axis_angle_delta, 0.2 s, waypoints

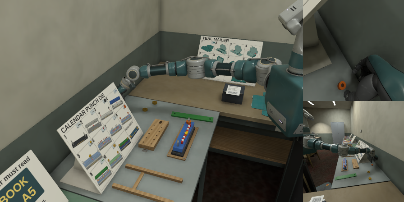R 713 -465 863, 0 1 -100, 100 4 0, 30, tips 15 16 124, 15 78 126, 6 43 74, -10 40 66, -22 39 60. Base. Camera 676 831 1632, -10 -87 -49, -99 12 0

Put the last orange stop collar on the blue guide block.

position: 0.0 0.0 -2.9; rotation: -0.99 -0.04 -0.10 0.2; gripper: 2.9; thumb: 0.0 0.0 0.0; middle: 0.0 0.0 0.0; ring: 0.0 0.0 -0.1; little: 0.0 0.0 -0.1
base: 0.1 0.0 0.0
